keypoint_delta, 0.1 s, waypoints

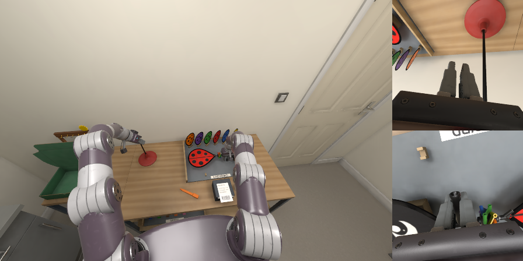R 235 870 580, 0 100 1, -99 0 -13, 14. L -363 661 574, 24 88 41, -94 11 33, 12. Base. Camera 933, 0 69 72, 100 0 0

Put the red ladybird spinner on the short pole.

R501467500484499498512499502 L501500500499499500499499500 B500500500
